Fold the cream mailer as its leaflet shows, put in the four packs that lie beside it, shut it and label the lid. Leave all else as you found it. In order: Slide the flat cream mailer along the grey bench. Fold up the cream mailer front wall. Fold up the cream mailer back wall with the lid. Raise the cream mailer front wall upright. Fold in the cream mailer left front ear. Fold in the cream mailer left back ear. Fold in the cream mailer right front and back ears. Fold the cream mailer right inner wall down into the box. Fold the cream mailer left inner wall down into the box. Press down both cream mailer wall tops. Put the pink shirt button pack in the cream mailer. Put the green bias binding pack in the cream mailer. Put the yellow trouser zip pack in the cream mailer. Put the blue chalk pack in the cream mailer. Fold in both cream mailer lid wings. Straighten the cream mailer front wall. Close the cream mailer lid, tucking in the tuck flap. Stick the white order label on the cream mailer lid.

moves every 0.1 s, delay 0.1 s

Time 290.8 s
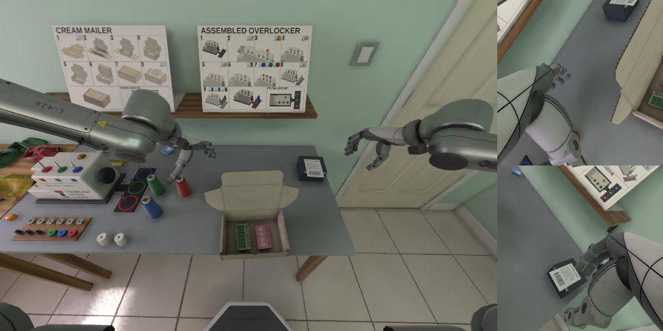C546 R590601354496600506453493588061t512513634i525589635m507589636r489590631e652534257 L457605344488597477456474414104t506539615i525358612m507358613r488356608e377512300 E500546

B503506499
B508516497
B514528495
B519538493
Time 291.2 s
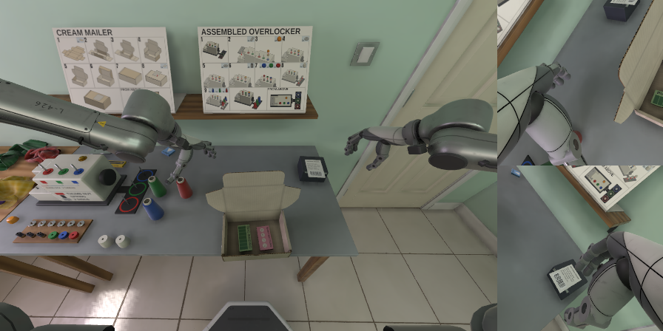C546 R589601355496600506453493588061t512513634i525589635m507589636r489590631e651535257 L456605344488597477456474414104t506539615i525358612m507358613r488356608e376512300 E500546

B524547492
B527553490
B529557489
B530558489
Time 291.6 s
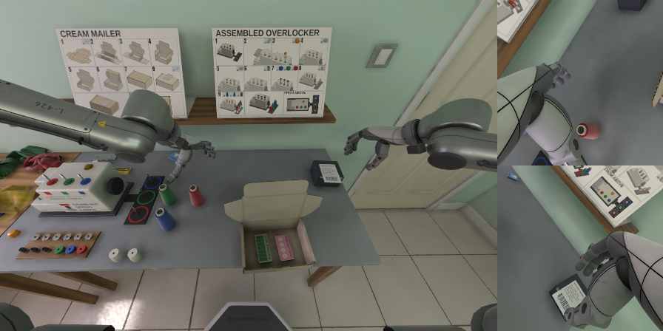C546 R590601355496600506453493588061t512513634i525589635m507589636r489590631e655535256 L457606344488597477456474414104t506539615i525358612m507358613r488356608e379512298 E500546

B530558490
B527554490
B524549491
B520540493
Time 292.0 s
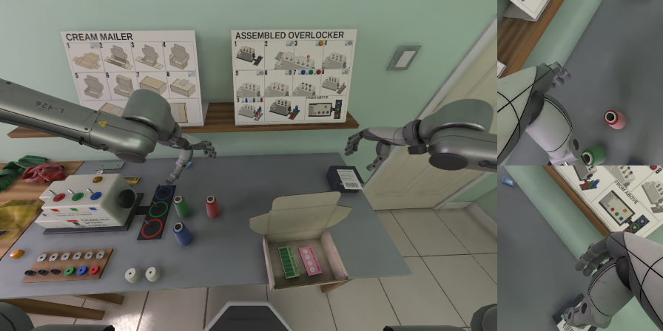C546 R590601354496600506453493588061t512513634i525589635m507589636r489590631e655534255 L457606344488597477456474414104t506539615i525358612m507358613r488356608e380512298 E500546

B515529495
B509518497
hold
hold
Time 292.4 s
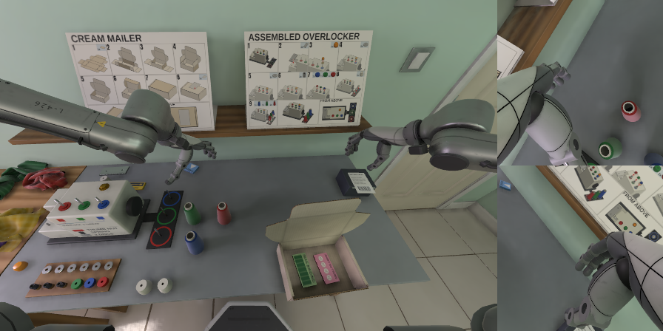C546 R591601354497600506453493588061t512513634i525589635m507589636r489590631e653534255 L458606343489597477456474414104t506539615i525358612m507358613r488356608e378512300 E500546

hold
hold
hold
hold
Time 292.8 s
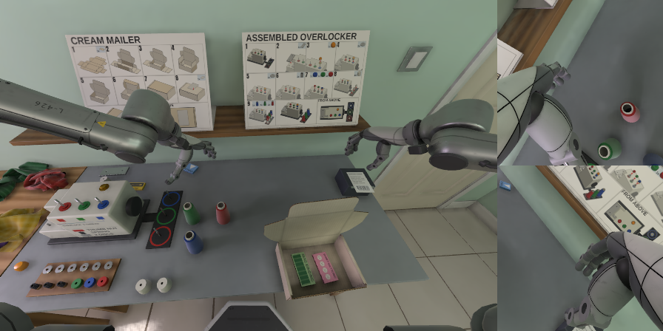C546 R590601354496600506453493588061t512513634i525589635m507589636r489590631e652534257 L457605344488597477456474414104t506539615i525358612m507358613r488356608e376512301 E500546

hold
hold
L492511503504485500500t500499500i500501501m500501501r500502501
L484524507508470501500t500496503i500504504m500504504r500505505
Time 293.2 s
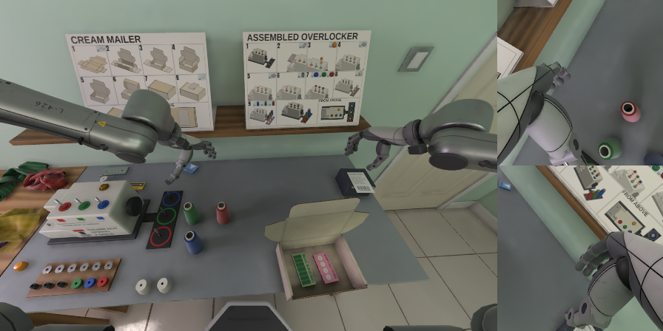C546 R590601354496600506453493588061t512513634i525589635m507589636r489590631e652534257 L457606344489597477458475413104t506539615i525358612m507358613r488356608e377512300 E500546

L480531509510464501500t501494504i500505505m500505505r500506505
L480531510510463500500i500505505m500505505r500505505
L481532510510463500500t500499500i500501500m500501500r500504504e506531518
L482532509510463501500t499495503i500504502m500502501e513530522
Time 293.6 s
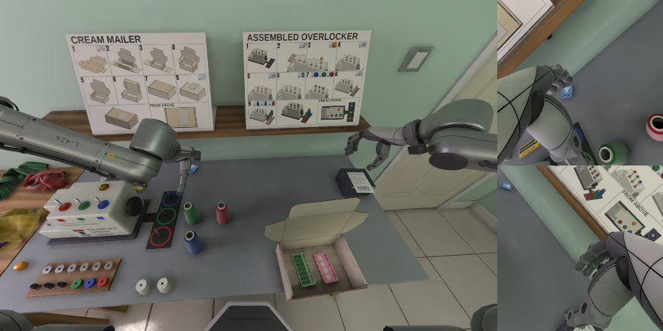C546 R590601354496600506453493588061t512513634i525589635m507589636r489590631e652534256 L449620349499599488514488402104t506533619i525363617m507363618r488363615e376527306 E500546

L484532510510463502500t500499500i500502501m500501501e518533525
L486534512510464501500t500497502i500501501m500501501e520536525
L491541517506467501500t499494504i500503502m500502501e526537527
L496547522502469501500t500502499i500501502m500501502e534538529
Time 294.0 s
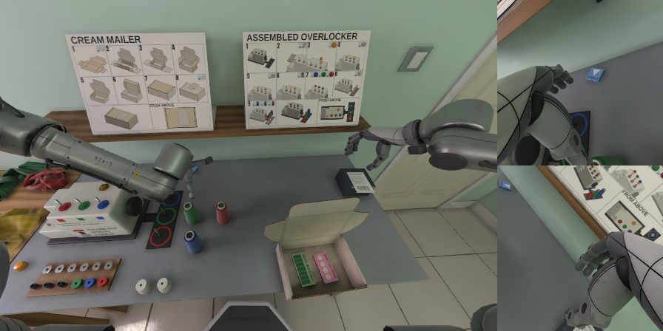C546 R590601354496600506453493588061t512513634i525589635m507589636r489590631e652535257 L443633354501600499556499417104t507530620i525365618m507364618r488365616e380537313 E500546

L500550525501470501500
L502549527501472501500i500499500
L499546528501477501500
L495541530501482501500e528534512
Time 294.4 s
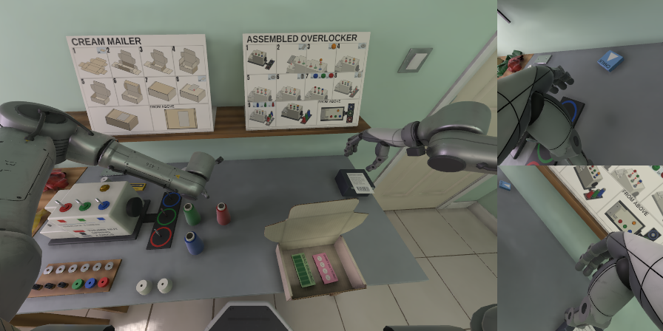C546 R590602354496600506453493588061t512513634i525589635m507589636r489590631e652535256 L443656366500600499587500450104t506532619i525366620m507365620r488365616e396559324 E500546

L489535532501485500500e522527508
L484528533501487500500e519523506
L475520532501488500500e511518502
L466513530501489500500e504513499
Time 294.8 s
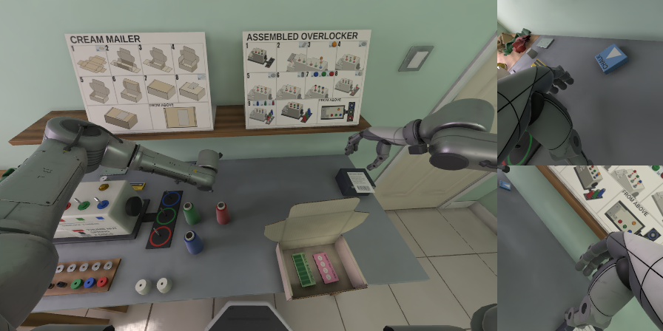C546 R590601354496600506453493588061t512513634i525589635m507589636r489590631e652534256 L438667378500600499594500466104t506532619i525366619m507365620r488365616e402565326 E500546

L456507523501490500500e495507496
L449503516501491501500e488503493
L446500509502492501500e483501492
L446499504501492500500e481499490
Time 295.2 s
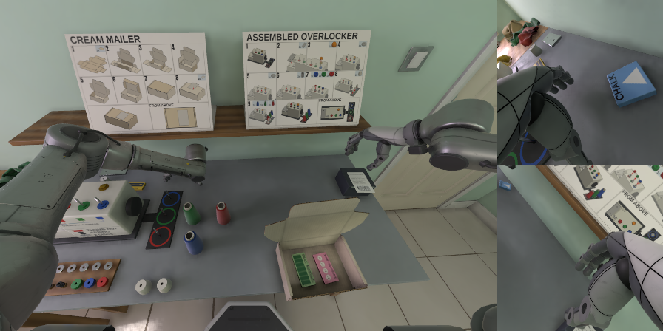C546 R590601354496600506453493588061t512513634i525589635m507589636r489590631e652534256 L420670387500600499598500480104t506532619i525366619m507365620r488365616e401569325 E500546

L446499499501493500500e480500490
L446499497501493500500e480499489
L447500496501493500500e481500488
L448499496500493500500e484501489
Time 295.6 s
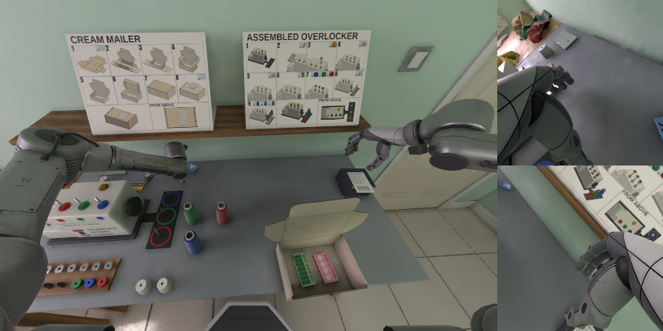C546 R590601354496600506453493588061t512513634i525589635m507589636r489590631e652534256 L398670387500600500600500490104t506532619i525366619m507365620r488365616e392568320 E500546

L448499495500493501500e486502490
L452499495500494501500e489502492
L469499496500496500500
hold
